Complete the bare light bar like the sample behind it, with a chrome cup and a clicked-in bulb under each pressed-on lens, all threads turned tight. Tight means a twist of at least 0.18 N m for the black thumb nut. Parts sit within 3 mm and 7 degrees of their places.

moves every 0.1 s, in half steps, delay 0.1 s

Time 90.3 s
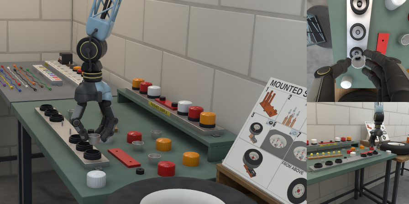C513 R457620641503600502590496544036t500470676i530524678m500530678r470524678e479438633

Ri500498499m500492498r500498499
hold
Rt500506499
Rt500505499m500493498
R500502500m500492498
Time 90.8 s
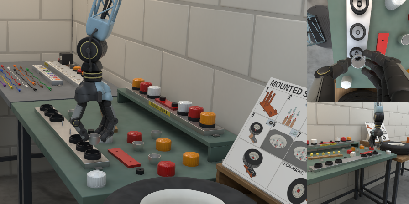C513 R457620641503600502590496544035t500471676i530523677m500530678r470523677e479438632

R499508497i500501501m500493499r500501501
R497516497t500504499
R495526496503502499500
R497532497t500503499i500501500m500494498r500501500
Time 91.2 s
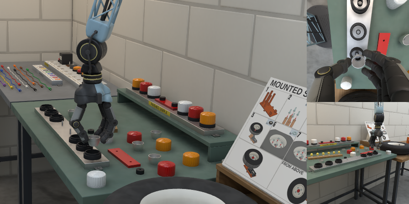C513 R457622641503600502590496544036t500471676i530523678m500530679r470523678e480442631

R497532497t500502499
R498526499t500502500i500501500r500501500
R497520501m500495499
R500512500t500505499i500499500m500493499r500499500
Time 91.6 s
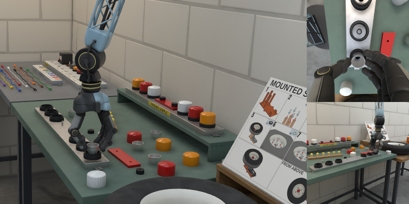C513 R457629641504600503590495543036t500470676i530524678m500529678r470524678e481448630

Rt500507498m500492498
hold
Rt500505499m500494499
Rt500504499i500501500r500501500
